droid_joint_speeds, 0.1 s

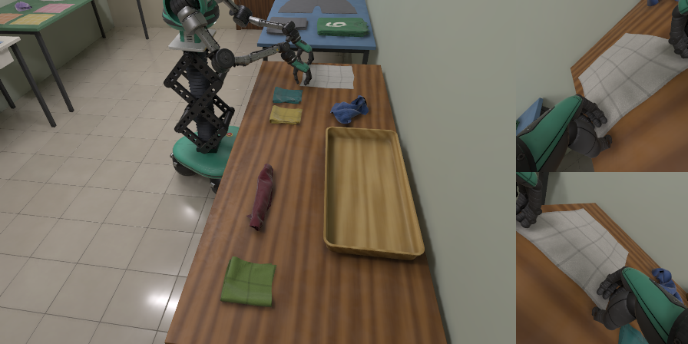R joints 38 20 -48 81 15 -62 38, 569 -76 795, 0 0 -100, 99 11 0, 23, tips 15 28 124, 21 66 125, 4 66 125, -13 66 122, -28 68 110. L joints 35 26 -41 83 21 -60 30, 576 149 796, -1 0 -100, -99 11 1, 22, tips 15 -28 124, 20 -65 126, 4 -65 125, -13 -66 122, -28 -68 109. Torso joints 300. Base. Camera 606 -1825 1680, -13 74 -66, 99 14 -3

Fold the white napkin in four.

[-0.18, 0.11, -0.01, 0.34, -0.10, -0.13, 0.13, 0.75, 0.000, 0.000, 0.000, -0.001, 0.016, -0.004, 0.000, 0.012, -0.003, 0.000, 0.000, 0.000, 0.000, 0.000, 0.000, -0.26, 0.19, 0.04, 0.42, -0.07, -0.09, 0.14, 0.75, -0.003, 0.015, 0.005, 0.000, -0.020, 0.000, 0.000, 0.000, 0.000, 0.000, -0.010, 0.000, 0.009, -0.005, 0.000, 0.000, 0.000, 0.000, 0.00]
